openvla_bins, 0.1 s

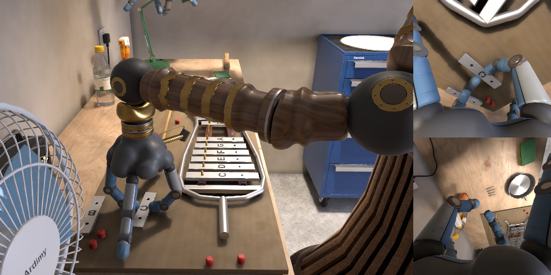R -173 -496 1433, 0 90 44, 53 38 -76, 23, tips 0 -21 179, 146 0 158, 0 21 179, -144 0 159. L -132 152 781, -1 90 44, 99 6 -9, 19, tips 0 19 162, 146 0 158, 0 -19 163, -143 0 160. Base. Camera 499, 0 -90 -44

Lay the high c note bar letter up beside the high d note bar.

128 128 128 128 128 128 29 128 128 128 128 128 128 128 128 128 128 128 128 128 127 127 128 128 128 4 128 128 128 128 128 128 128 127 129 128 128 128 128 128 128
